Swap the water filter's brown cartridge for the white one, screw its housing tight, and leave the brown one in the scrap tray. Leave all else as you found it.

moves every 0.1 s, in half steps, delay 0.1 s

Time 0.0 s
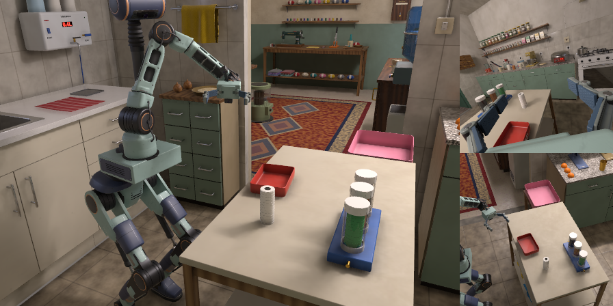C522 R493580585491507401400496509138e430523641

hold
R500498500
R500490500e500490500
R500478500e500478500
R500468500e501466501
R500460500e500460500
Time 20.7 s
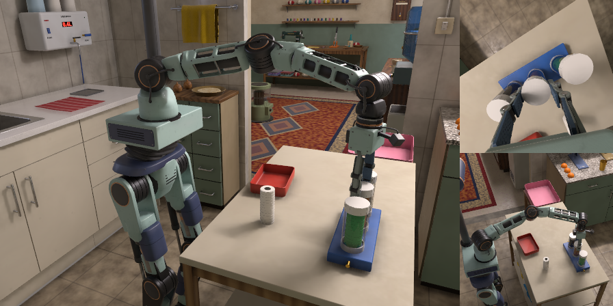C522 R585615473500600500437500423058e522531533

R500500500500412500500
R500500500500400500500
R500500500500392500500e499496496
R501500501500390500500
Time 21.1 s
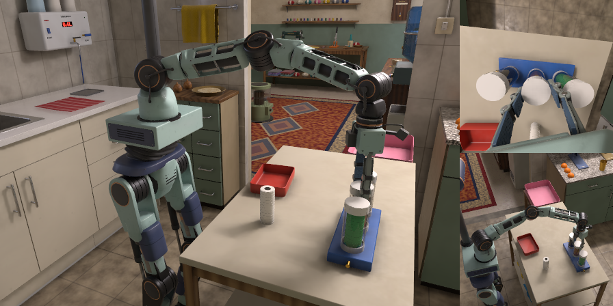C522 R585615473500600500501500400058e522529531

R500500503500390503500
R500500503500390503500
R500500506501390501500
R500500506501388501500e497494497
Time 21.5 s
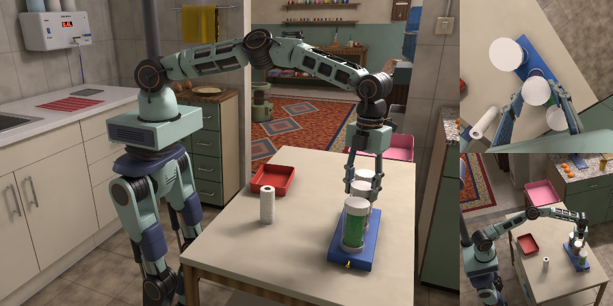C522 R585615472500600500574500433058e521528530

R498500507501388501500
R497500506501390501500
R496500507501392501500
R496500507500390503500
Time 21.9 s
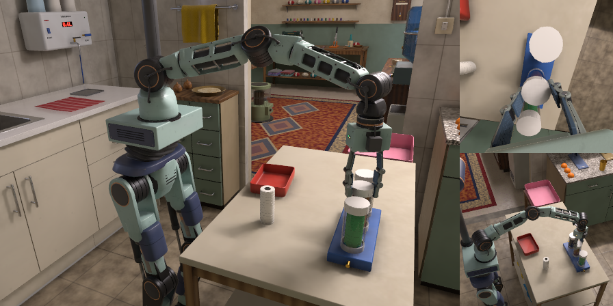C522 R586615472501600499600499500058e520525529

R496500507501390504500
R494500505501390504500e497500491
R494500505501390504500
R493500507501390504500
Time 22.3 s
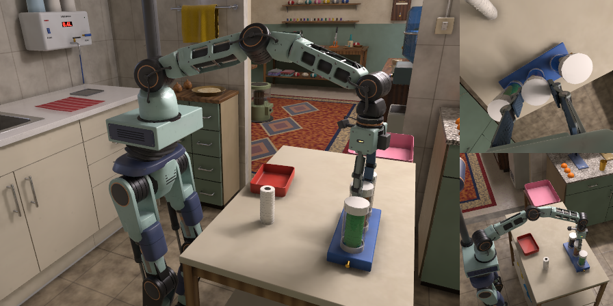C522 R586615473502600500567499574058e519523527

R493500504498390504500
R491500503498392504500
R491500503498392504500
R493500501498390504500
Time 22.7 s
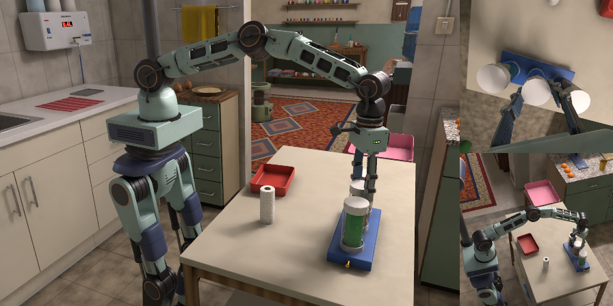C522 R586615473502600500480500598058e517521524

R493500501498390504500e497500494
R493500498498390504500
R493500498499390501500
R493500498499390501500
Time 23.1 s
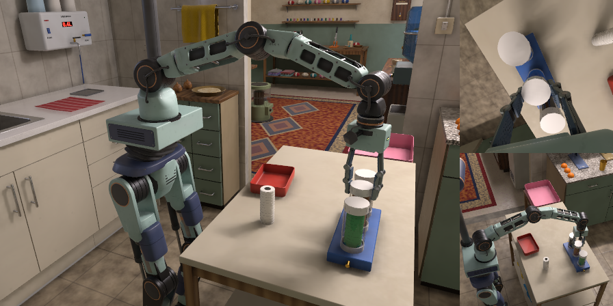C522 R586615474501600501420500559058e516521522

R493500498499390501500
R494500497499392501500
R494500497499390501500
R496500498500396500500e496496490
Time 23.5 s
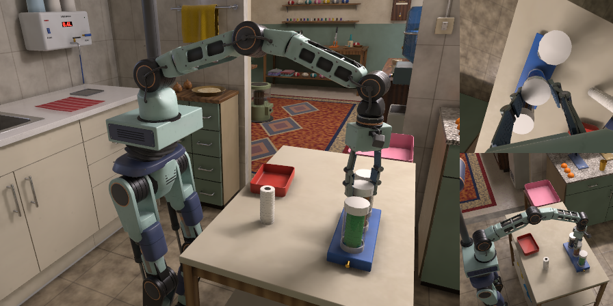C522 R585615474500600500405500470058e514520518

R496500498500422500500
R499500499500448500500
R497502500499462501500e492498486
R497502500499466501515e480498464
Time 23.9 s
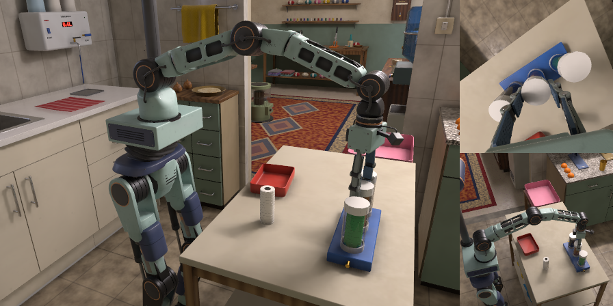C522 R585614474500600500433500425058e513519517

R499500499500478500500
hold
hold
hold
